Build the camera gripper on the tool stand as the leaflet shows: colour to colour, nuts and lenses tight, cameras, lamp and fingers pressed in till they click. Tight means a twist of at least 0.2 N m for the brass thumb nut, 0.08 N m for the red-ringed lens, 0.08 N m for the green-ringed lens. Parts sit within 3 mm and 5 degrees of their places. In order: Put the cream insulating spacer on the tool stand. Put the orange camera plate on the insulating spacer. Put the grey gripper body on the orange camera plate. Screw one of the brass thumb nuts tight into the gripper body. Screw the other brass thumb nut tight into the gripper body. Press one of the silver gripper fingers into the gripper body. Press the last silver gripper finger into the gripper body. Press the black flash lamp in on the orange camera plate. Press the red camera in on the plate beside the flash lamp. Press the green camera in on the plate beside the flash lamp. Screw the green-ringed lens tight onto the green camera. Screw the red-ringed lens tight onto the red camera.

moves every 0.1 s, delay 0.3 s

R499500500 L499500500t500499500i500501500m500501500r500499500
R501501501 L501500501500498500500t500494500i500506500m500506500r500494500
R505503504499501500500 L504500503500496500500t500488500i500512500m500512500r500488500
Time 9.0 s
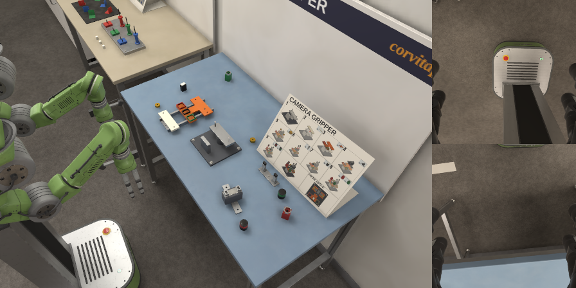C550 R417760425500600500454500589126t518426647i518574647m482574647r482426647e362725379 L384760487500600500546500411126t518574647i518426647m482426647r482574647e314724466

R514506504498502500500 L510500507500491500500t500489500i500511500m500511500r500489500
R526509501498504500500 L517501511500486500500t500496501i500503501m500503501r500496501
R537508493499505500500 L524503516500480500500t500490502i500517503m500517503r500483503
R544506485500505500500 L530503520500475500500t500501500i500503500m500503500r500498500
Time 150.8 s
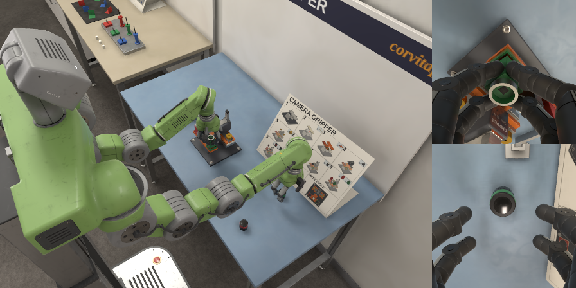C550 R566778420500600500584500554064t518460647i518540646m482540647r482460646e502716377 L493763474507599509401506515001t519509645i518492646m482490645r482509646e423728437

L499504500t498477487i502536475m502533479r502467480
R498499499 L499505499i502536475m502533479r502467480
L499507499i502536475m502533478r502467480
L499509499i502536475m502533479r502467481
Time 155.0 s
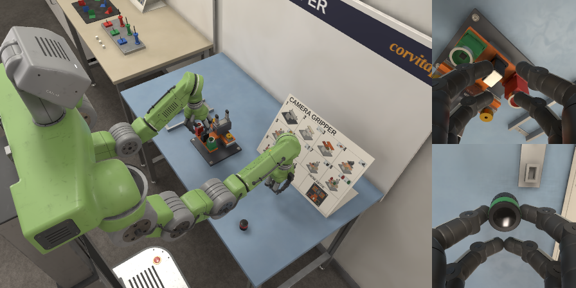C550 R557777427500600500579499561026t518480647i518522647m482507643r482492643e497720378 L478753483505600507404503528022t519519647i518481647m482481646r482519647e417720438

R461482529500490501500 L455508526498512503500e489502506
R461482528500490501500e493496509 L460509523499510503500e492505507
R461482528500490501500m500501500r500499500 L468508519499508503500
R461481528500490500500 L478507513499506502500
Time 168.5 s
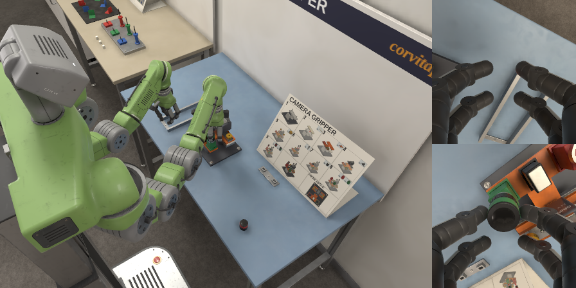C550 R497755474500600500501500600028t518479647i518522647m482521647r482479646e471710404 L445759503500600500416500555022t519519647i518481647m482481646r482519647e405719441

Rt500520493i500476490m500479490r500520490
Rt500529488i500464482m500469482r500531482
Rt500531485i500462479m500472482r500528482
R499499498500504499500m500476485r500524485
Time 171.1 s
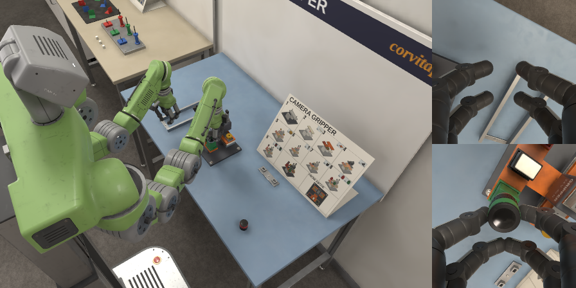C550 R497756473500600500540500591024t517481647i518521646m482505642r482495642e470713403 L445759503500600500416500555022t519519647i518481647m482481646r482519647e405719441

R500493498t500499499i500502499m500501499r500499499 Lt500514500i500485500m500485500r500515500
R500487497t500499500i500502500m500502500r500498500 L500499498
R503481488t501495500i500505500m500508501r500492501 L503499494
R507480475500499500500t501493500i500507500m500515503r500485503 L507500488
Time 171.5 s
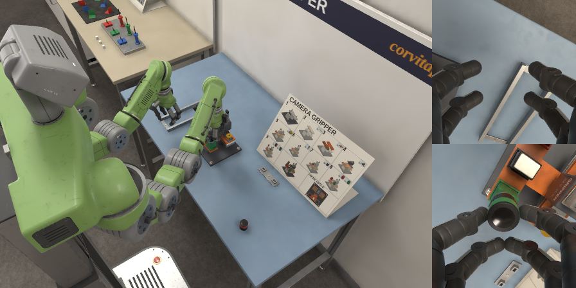C550 R497754473500600500541500591029t517478647i518523647m482507642r482493642e470712403 L445759503500600500416500555057t519537647i518464647m482464647r482536647e405719441

R512487461500497500500t501496499i500505500m500515503r500484503 L513501479
R515496450500496500500t501499500i500501500m500512503r500488503 L520503470
R516502445499496500500r500493502 L526504462
R516504445499496500500m500504501r500496501 L529505457
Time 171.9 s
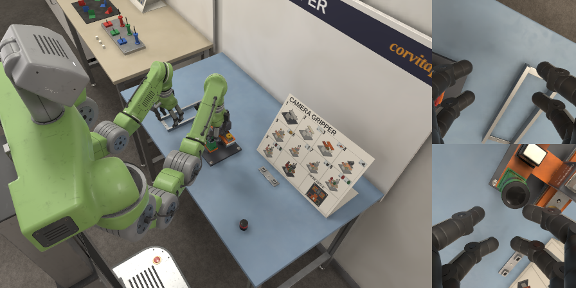C550 R499748466500600501540499592040t518472647i518528647m482517644r482483644e471712400 L447759500500600500416500555065t519540647i518460647m482460647r482540647e405720440

R517505446499496500500 L530505456
R517506447498496501500 L531505456
R516506447498496501500 L531506456499501499500
R516506447498496500500 L531506457
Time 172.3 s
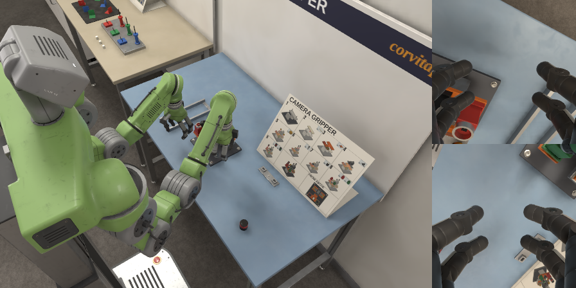C550 R507749441501600502534498594040t518472647i518528647m482526647r482473646e470715379 L461762482500600501416499555065t519540647i518460647m482460647r482540647e406724433

R517506446499496500500 L531505456
R517506446499496500500 L531504456
R516506446499496500500 L531504456
R516506447499496500500e490493473 L531505456
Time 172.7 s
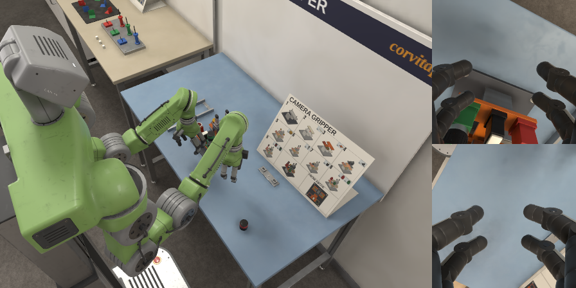C550 R514751422500600501529499596040t519472647i518528647m482527647r482473646e468717367 L473764466500600501417499555065t519540647i518460647m482459647r482540647e408726431

R516506447498496500500e491494477 L531505457500501500500
R516505447498496500500 L531505457
R516506447499496500500 L530505457
R516505447499496500500 L531504457
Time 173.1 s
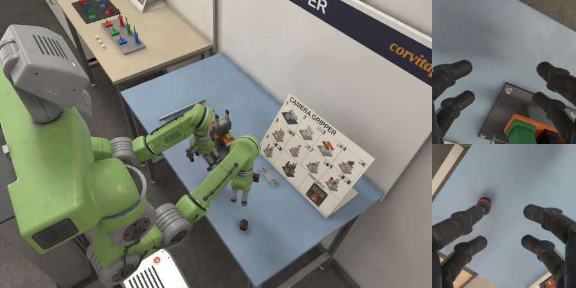C550 R521753399500600502523498597040t519472647i518528647m482527647r482473646e465717354 L486766447499600501417499556065t519541647i518460647m482459647r482540647e415729428

R516505447499496500500 L531504457
R516505447499496500500 L531504457
R516505447499496500500 L531505457499501498500
R515505448499496500500 L531505457
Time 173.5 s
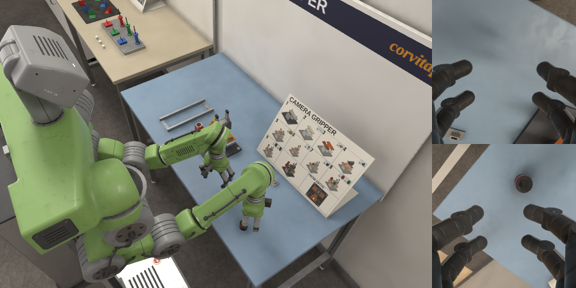C550 R529756374500600501517499599040t519472647i518528647m482527647r482473646e462717345 L502769426499600501417498556065t519541647i518460647m482459647r482540647e429730423

R516505447499496499500 L531505457
R515505448499496499500 L530505458
R513504454499496500500 L526507463
R511503461499497500500 L522508470
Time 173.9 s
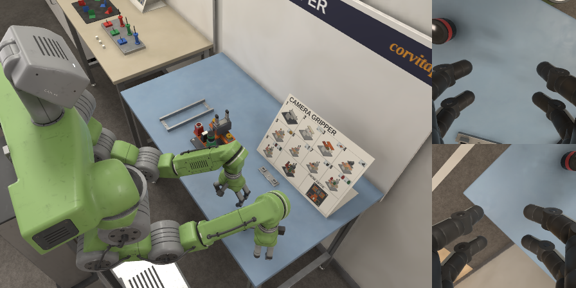C550 R537758351500600501511499599040t519472647i518528647m482527647r482473646e463717341 L515772407499600501418499557065t519541647i518460647m482459647r482540647e442729416

R508502472499498499500 L514509482
R504500483 L506509493
R500499493 L500505499
Re504507500 Le500487500
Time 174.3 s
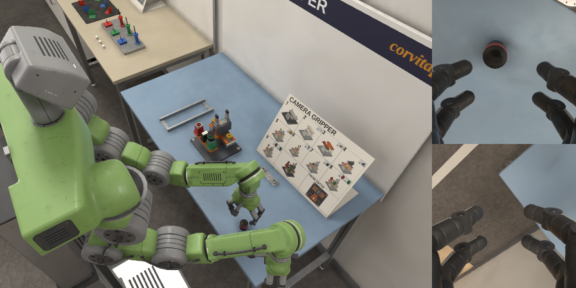C550 R543760334500600501506499600040t519472647i518528647m482527647r482473646e468716338 L525776394499600501418499557065t519541647i518460647m482459647r482540647e451724409

hold
L499500501
R499500500 Le501486500
Le501485500
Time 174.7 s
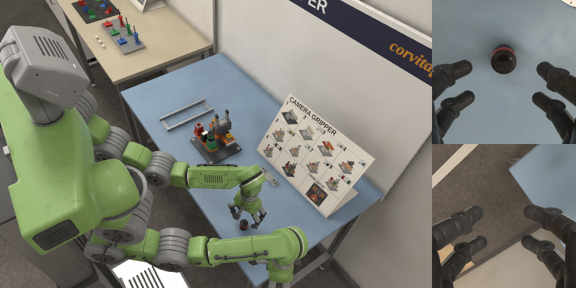C550 R543760332500600501506499600040t519472647i518528647m482527647r482473646e468718337 L525777393500600501418500557065t519541647i518460647m482459647r482540647e450725409

R498499501500499500500 Le501485500
R498499501 L498499501
L498499502
Le501486500
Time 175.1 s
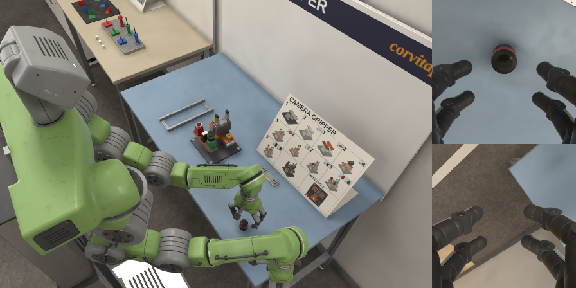C550 R543760332500600501506499600040t519472647i518528647m482527647r482473646e469718337 L526778393500600500418500557065t519541647i518460647m482459647r482540647e450725409

hold
hold
L499506500t500494500i500505500m500506500r500495500
L500512499t500489500i500511500m500511500r500489500
L500516500t500488500i500512500m500512500r500488500
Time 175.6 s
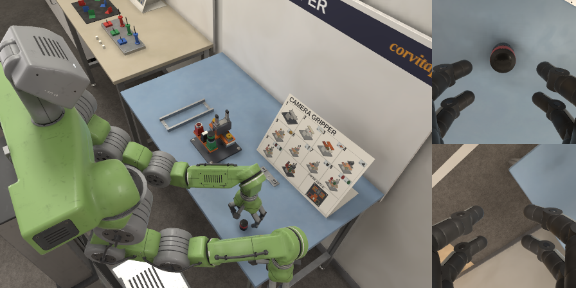C550 R543760333500600501505499600040t519472647i518528647m482527647r482473646e469718337 L526778394500600500418500557065t519541647i518460647m482459647r482540647e450725409

L499516500499500500500t500488500i500512500m500512500r500488500
L498513501t500487500i500513500m500512500r500487500
L498508500t500489500i500512500m500512500r500488500
L498504500t500493498i500511497m500510498r500489497
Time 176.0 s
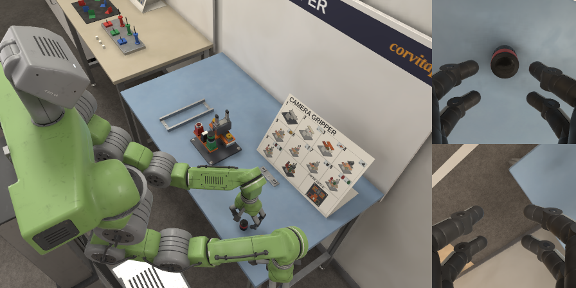C550 R543760333500600501505499600040t519472647i518528647m482527647r482473646e469718337 L526783394500600500418500557043t519529647i518470647m482470647r482530647e451726409

Lt500487494i500521491m500519492r500481491
Lt500481491i500528487m500523489r500476488
R499499500 Lt500482492i500526489m500516492r500484492
Lt500479491i500529487m500512494r500488495
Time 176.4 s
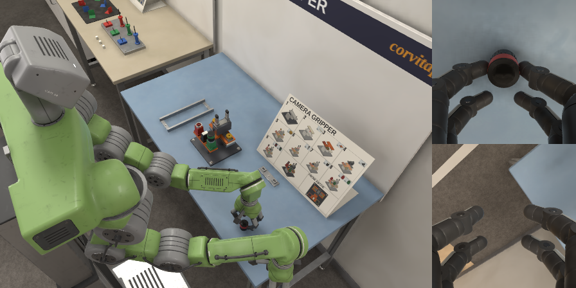C550 R543760333500600501505499600040t519472647i518528647m482527647r482473646e469718337 L526786394500600500418500557027t519521647i518478647m482482646r482518647e450727410

Lt500479492m500512495
Lt500480492
hold
L499498501t500481493i500527489m500510496r500491496
L498494501
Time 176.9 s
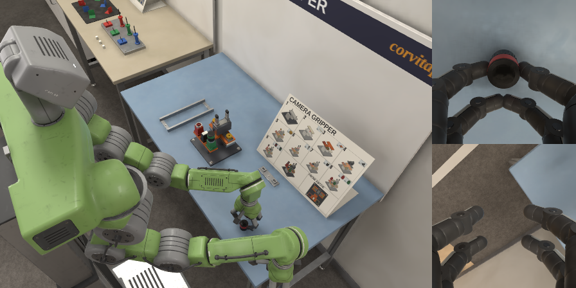C550 R543760332500600501505499600040t519472647i518528647m482527647r482473646e469718337 L526786394500600500418500557024t519519646i518479646m482494641r482505641e450727410

L497489503500499500500t500482493i500525490m500508496r500492496
L492481510500497500500t500483493i500524490m500507496r500493496
L486475520501494500500t500484494i500523491m500506497r500494497
L480471529501491500500i500522492m500505498r500495498
L477469534500489500500t500485494
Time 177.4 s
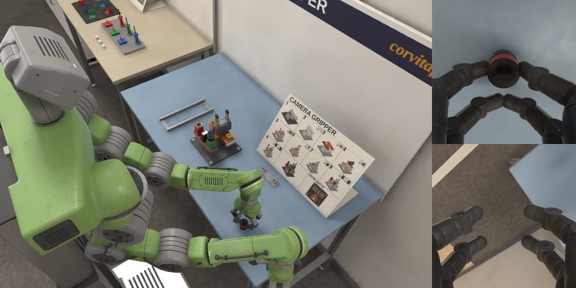C550 R543760332500600501505499600040t519472647i518528647m482527647r482473646e469718337 L526785394500600500417500556024t519519646i518479646m482494642r482505641e450727410

L475469536500488500500m500505498
L475469537501488500500
L475470538501488500500t500486495i500521492m500504498r500496498
L475470539500487501500
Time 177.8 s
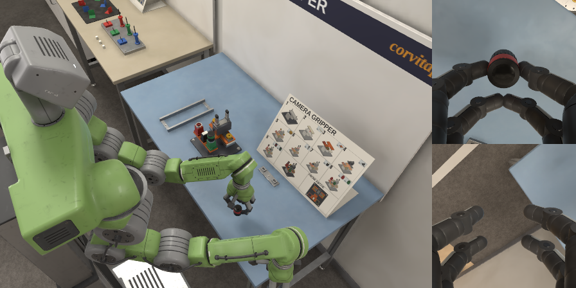C550 R543760332500600501505499600040t519472647i518528647m482527647r482473646e469718337 L518773405501600500411501546025t519520646i518479647m482494642r482506641e443729415

L476472540500487501500
L476474542500487501500
L476477544501486501500
L477479545501486501500
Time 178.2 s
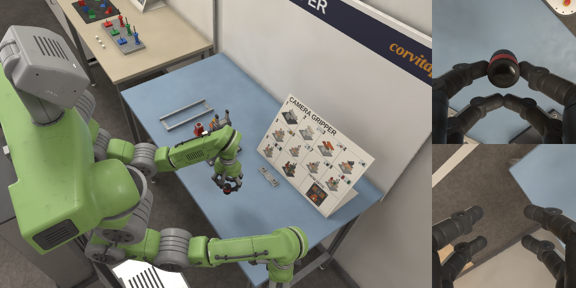C550 R543760332500600501505499600040t519472647i518528647m482527647r482473646e469718337 L507758423502600500404502527025t519520647i518479647m482493642r482506642e433724423

L479482547500486501500
L480484549500486501500
L482488550500485501500
L483491551500485501500
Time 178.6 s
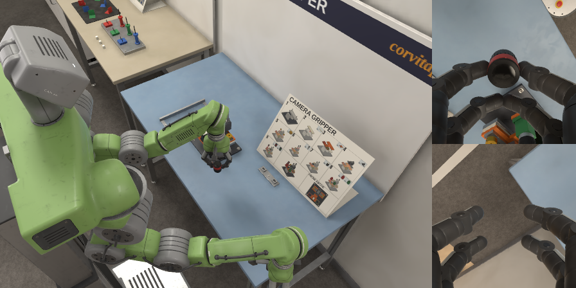C550 R543760333500600501505499600040t519472647i518528647m482527647r482473646e469718337 L498750439502600501401502510025t519520647i518479647m482493642r482506642e427717427

Re500501500 L483493551500485501500e498486517
L482494551500484501500
L482494551500484501500
L481496550500484500500
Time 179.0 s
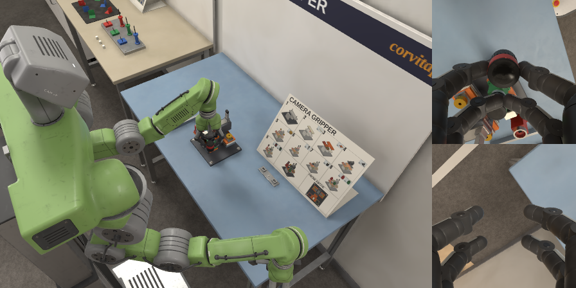C550 R543760333500600501505499600040t519472647i518528647m482527647r482473646e469718337 L491745460501600500401501488025t519520647i518479647m482493642r482506642e423711434

L480499549500483500500
L480504547501483500500e500502520
L484513537501487500500e499506515
L488521524501491500500e497509509
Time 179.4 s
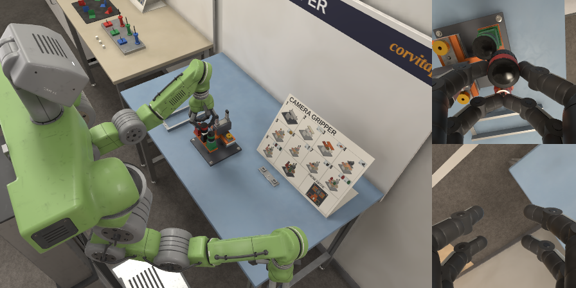C550 R543760333500600501505499600040t519472647i518528647m482527647r482473646e469718337 L482743485501600499407500462025t519520647i518479647m482493642r482506642e423707445

L493520511501495500500e497509503
L497514503e498506500
L499507500
hold
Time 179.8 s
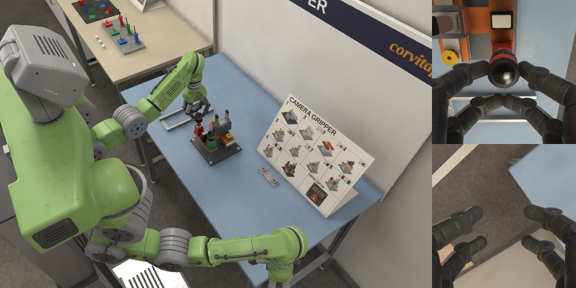C550 R543760333500600501505499600040t519472647i518528647m482527647r482473646e469719337 L477748498500600499415499447025t519520647i518479647m482493642r482506642e422709449

L499499499500500499500
L499499499
hold
hold
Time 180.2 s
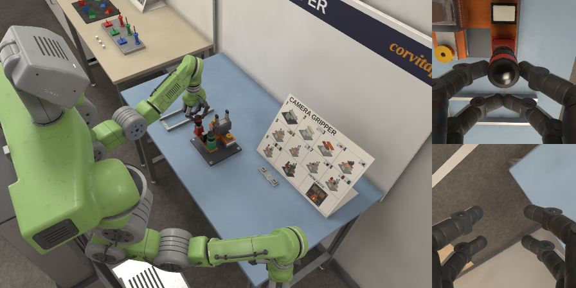C550 R543760333500600501505499600040t519472647i518528647m482527647r482473646e469719337 L476752499500600499416500446025t519520647i518479647m482493642r482506642e422711449

hold
hold
L500499499
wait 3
L498501500i500520493r500497499
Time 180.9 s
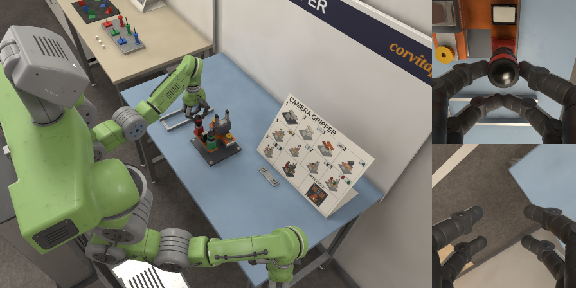C550 R543760333500600501505499600040t519472647i518528647m482527647r482473646e469719337 L476752499501600499416500446025t519520647i518479647m482493642r482506642e422711449

L498502500
L498503499
L499504499
L499504500
L499504500
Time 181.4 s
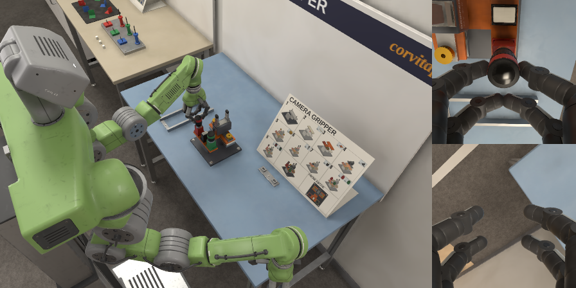C550 R543760333500600501505499600040t519472647i518528647m482527647r482473646e469719337 L476753499501600499416500446025t519520647i518479647m482493642r482506642e422712449

hold
L498502500500499500500
Lt499487496i501520493m500503499
Li501520493r500497499
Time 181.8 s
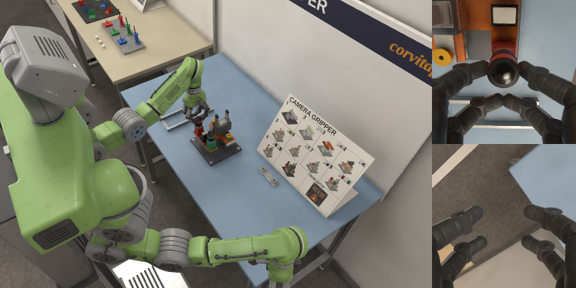C550 R543760333500600501505499600040t519472647i518528647m482527647r482473646e469719337 L476755499501600499416500446025t519519646i518479647m482493642r482506642e421713449

Lt500487495
Li501519493
Lt500491497i500514495m500502499r500498499
Lt500497499i500505499m500501500r500499500
L499501500501500501500t500501500i500499500m500499500r500501500
Lt500501500i500499500m500499500
L499502502t500502500i500498500m500498500r500502500
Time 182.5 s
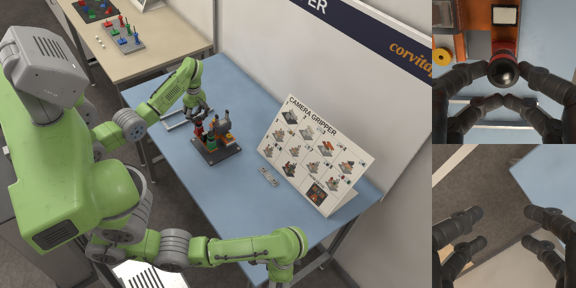C550 R543760332500600501505499600040t519472647i518528647m482527647r482473646e469719337 L476755499501600499416500445025t519520647i518478647m482493642r482506642e422713449

L499502514t500502500i500498500m500497500r500503500
L497500523t500502500i500498500m500497500r500503500
L487499512t499500499i500499500
L480499491i500501500
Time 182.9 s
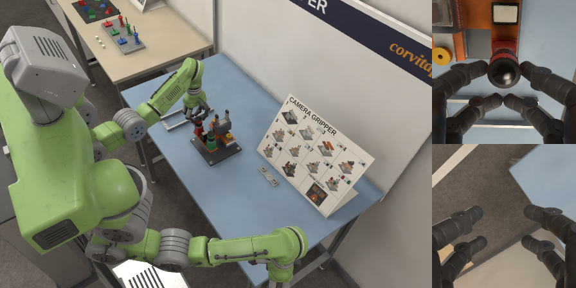C550 R543760333500600501505499600040t519472647i518528647m482527647r482473646e469719337 L476755500500600500416500445031t519523647i518476647m482491643r482508642e422713449

L493499471t500499500i500502500m500493502r500508503
L514498463m500491503r500510503
L527500478i500505499m500491503r500509503
L526501502i500513497
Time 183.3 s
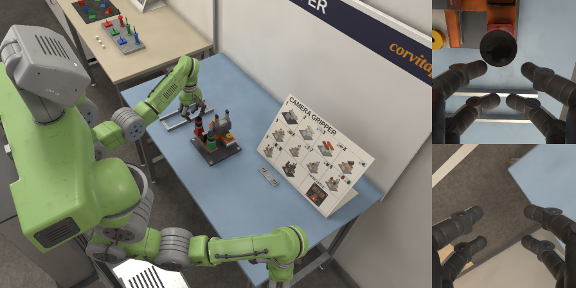C550 R543760333500600500505500600040t519472647i518528647m482527647r482473646e469719337 L472755500500600501416501445036t518524646i518472648m482488643r482512643e419714447

L507499526i500505499
L484499535i500501500r500502501
L469499522t499495499m500499500
Re500501500 L472501498t499489498e481501488
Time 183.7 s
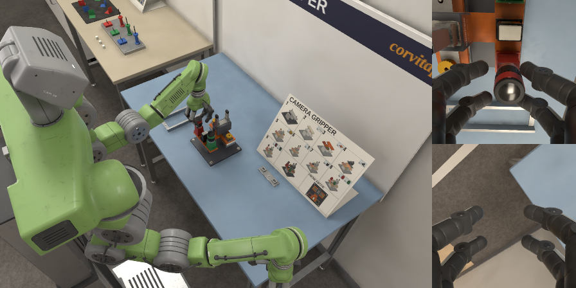C550 R543760332500600501505499600040t519472647i518528647m482527647r482473646e469719337 L481755497500600500416500445030t519524647i518477646m482479646r482521646e424714448

L493500474t500497499
L516499463m500499501r500501500
L529500477t500501500
L526500501i500512498
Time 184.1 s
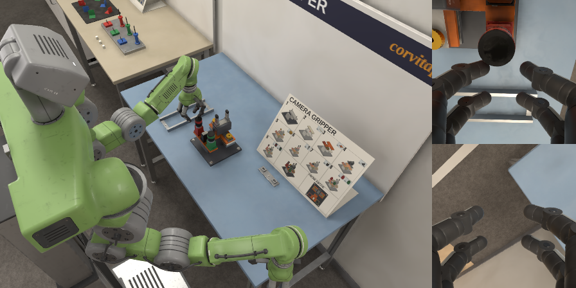C550 R543759333500600500505500600040t519472647i518528647m482527647r482473646e469719337 L472755501500600501416501445032t518522646i518474647m482478646r482522646e419713447

L506498525i500505499
L483500535i500501499
L469500523i500499500
L471501499t499488498
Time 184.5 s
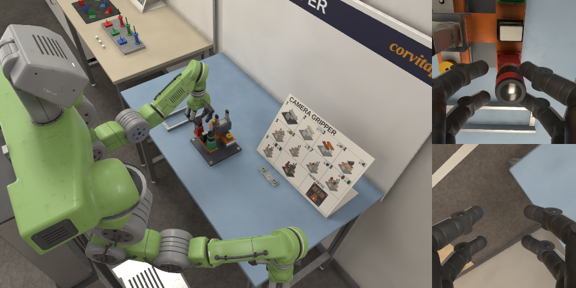C550 R543760332500600501505499600040t519472647i518528647m482527647r482473646e469719337 L481755497500600500416500445030t519523646i518477647m482477647r482523647e424713448

L492500474t500496499
L516498463t500499500
L529499477
L527500501t500501501i500512498
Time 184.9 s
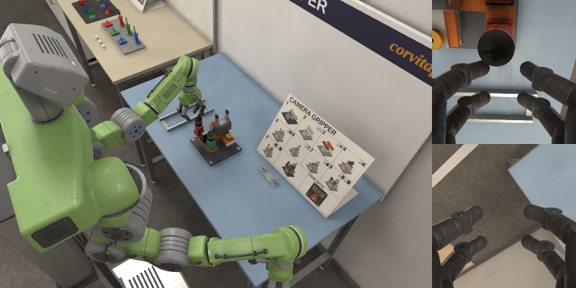C550 R543760333500600500505500600040t519472647i518528647m482527647r482473646e469719337 L471755501500600501416501445032t519522646i518474647m482477647r482523647e419714447

L506499525i500505499
L483500535i500502500
L469500523t499496499
L471501499t498489498i500499500
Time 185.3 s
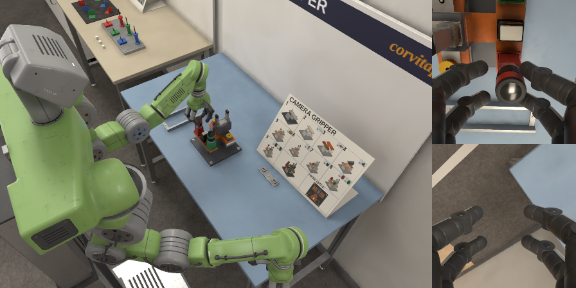C550 R543760332500600501505499600040t519472647i518528647m482527647r482473646e469719337 L481755497500600500416500445030t519523647i518477647m482477647r482524647e424714448

L492500475t499497499
L516498464
L529499476t500501500
L527500500i500512498
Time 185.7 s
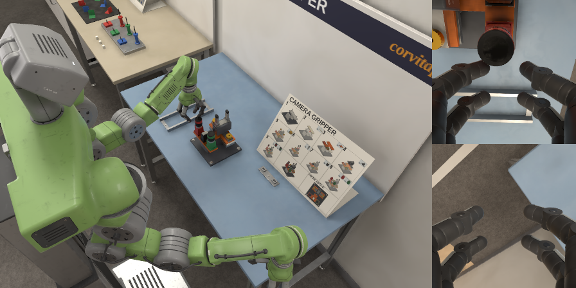C550 R543760333500600500505500600040t519472647i518528647m482527647r482473646e469719337 L471755501500600501417501445032t518522647i518474647m482477647r482523647e419715448

L506499525
L483499535i500502500
L469499523
L472501499t499489498i500499500
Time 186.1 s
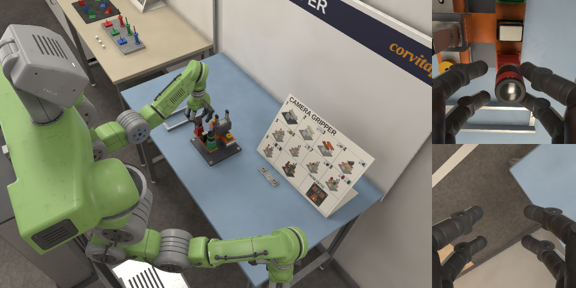C550 R543760332500600501505499600040t519472647i518528647m482527647r482473646e469719337 L481755497500600500416500445031t518523647i518477647m482477647r482524647e424715448

L492501474t500497499
L515499463
L530499476t500501500
L527499501i500513498
